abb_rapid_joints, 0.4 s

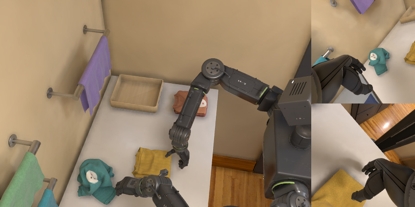R joints 100 27 -118 105 96 -66 -111, 467 -84 867, 55 5 -84, -83 -8 -55, 59, tips 12 3 105, 17 75 105, 3 75 105, -10 76 102, -23 77 91. L joints 115 47 -120 105 65 -43 58, 597 170 1003, 13 -4 -99, -96 26 -14, 40, tips 13 -13 105, 18 -65 106, 3 -66 106, -11 -66 102, -23 -68 92. Torso joints 695. Base. Camera 395 707 2121, 13 -65 -75, -98 -19 0
T_ROB_R: MoveAbsJ [99.8,26.5,-117.7,105.1,96.4,-66.4,-111.0], vmax, fine, tool0;
T_ROB_R: g_MoveTo 59.1;
T_ROB_R: Set_thumb [12.3,3.4,104.8];
T_ROB_R: Set_index [17.4,75.1,105.2];
T_ROB_R: Set_middle [3.2,75.2,105.1];
T_ROB_R: Set_ring [-10.4,75.6,102.1];
T_ROB_R: Set_little [-23.5,76.8,91.1];
T_ROB_L: MoveAbsJ [114.6,47.0,-120.4,104.9,64.9,-42.7,58.0], vmax, fine, tool0;
T_ROB_L: g_MoveTo 40.1;
T_ROB_L: Set_thumb [13.0,-12.9,104.6];
T_ROB_L: Set_index [17.8,-65.3,105.5];
T_ROB_L: Set_middle [3.2,-66.0,105.8];
T_ROB_L: Set_ring [-10.6,-66.2,102.0];
T_ROB_L: Set_little [-23.3,-67.9,91.7];
Set_torso [694.6];
Set_base [0.0,0.0,0.0];

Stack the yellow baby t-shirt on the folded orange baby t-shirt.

T_ROB_R: MoveAbsJ [97.2,22.9,-116.8,94.2,106.2,-71.5,-120.8], vmax, fine, tool0;
T_ROB_R: g_MoveTo 44.4;
T_ROB_R: Set_thumb [12.4,10.7,104.9];
T_ROB_R: Set_index [17.4,66.3,105.2];
T_ROB_R: Set_middle [3.3,66.4,105.1];
T_ROB_R: Set_ring [-10.4,66.8,102.1];
T_ROB_R: Set_little [-23.4,69.4,91.8];
T_ROB_L: MoveAbsJ [114.7,47.0,-120.4,105.0,65.0,-42.8,57.9], vmax, fine, tool0;
T_ROB_L: g_MoveTo 40.7;
T_ROB_L: Set_thumb [12.8,-13.1,104.6];
T_ROB_L: Set_middle [3.2,-66.2,105.8];
T_ROB_L: Set_ring [-10.6,-65.7,101.9];
T_ROB_L: Set_little [-22.8,-67.4,91.6];
